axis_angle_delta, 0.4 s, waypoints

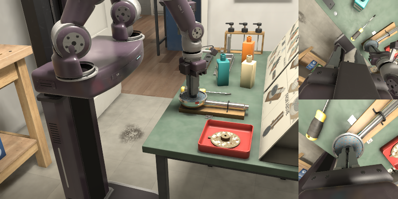R 354 82 77, 0 0 -100, 83 -56 0, 10. L 280 241 247, 0 0 -100, 65 -76 0, 45. Base. Camera 618 -927 577, -36 82 -45, 93 37 -7

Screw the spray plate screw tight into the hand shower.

right position: 0.0 0.0 -0.1; rotation: 0.74 -0.58 -0.34 0.2; gripper: 2.5
left position: 0.0 0.0 0.0
base: 0.0 0.0 0.0
